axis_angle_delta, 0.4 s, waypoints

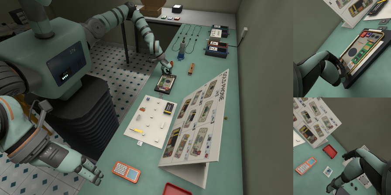R 437 -324 268, 0 0 -100, 100 0 0, 81, tips 13 -10 103, 18 89 104, 3 90 105. L 450 402 19, 0 0 -100, -100 6 0, 0, tips 15 -33 91, 16 -43 92, 6 -36 62. Base. Camera 627 -355 629, -27 62 -74, 93 38 -2

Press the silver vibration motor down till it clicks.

right position: 0.0 0.0 0.0; rotation: 0.21 -0.98 0.04 0.1
left position: 0.0 0.1 -0.6; gripper: 0.0; thumb: 0.1 -0.3 -0.2; index: 0.1 0.3 -0.2; middle: 0.0 0.0 -0.3
base: 0.0 0.0 0.0
